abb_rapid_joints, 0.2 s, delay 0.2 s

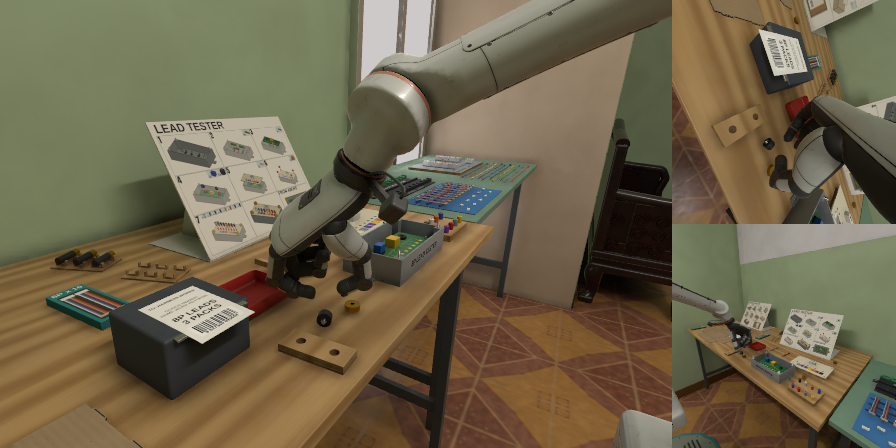R joints -9 -1 117 -27 40 -22, 575 33 41, -4 -40 -92, 90 39 -20, 16, tips 24 40 154, 24 93 156, 9 62 105, -14 57 94, -30 56 84. Torso joints 319. Base. Camera 302 471 317, 49 -82 -31, -85 -52 2
MoveAbsJ [-8.9,-0.9,117.4,-26.8,40.2,-22.2], vmax, fine, tool0;
g_MoveTo 15.8;
Set_thumb [24.4,40.1,154.5];
Set_index [24.4,93.0,156.4];
Set_middle [8.8,61.6,104.9];
Set_ring [-14.0,57.4,94.1];
Set_little [-30.5,55.7,84.2];
Set_torso [319.5];
Set_base [0.0,0.0,0.0];

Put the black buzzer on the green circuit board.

MoveAbsJ [0.8,2.3,113.7,0.7,45.3,-44.5], vmax, fine, tool0;
g_MoveTo 15.9;
Set_thumb [24.5,40.2,154.5];
Set_index [24.4,92.5,156.3];
Set_middle [8.7,61.9,104.5];
Set_ring [-14.1,57.4,94.2];
Set_little [-30.2,55.7,84.3];
Set_base [0.1,0.0,0.0];
